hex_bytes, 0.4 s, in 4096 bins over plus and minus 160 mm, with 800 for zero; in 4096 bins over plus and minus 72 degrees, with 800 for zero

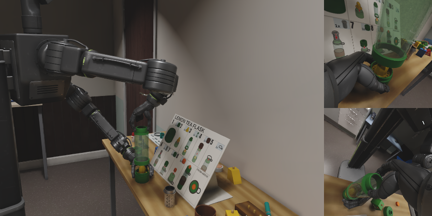R -84 350 1053, 0 100 0, -100 0 -8, 41, tips 14 9 104, 19 63 105, 5 63 105, -9 36 47, -18 35 43. L -79 563 1047, 11 58 -81, -99 -1 -14, 61, tips 13 -2 105, 20 -76 105, 5 -76 105, -9 -33 55, -18 -33 50. Base. Camera 586, 0 24 97, 100 -2 0

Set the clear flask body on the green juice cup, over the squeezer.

800800800800800800ABB7FC7F780C8008008008008008008008008008008008008008008008008008007B880C6DC7E67FC88B7FF80087B7F08017FA7D88087F37D5800800800
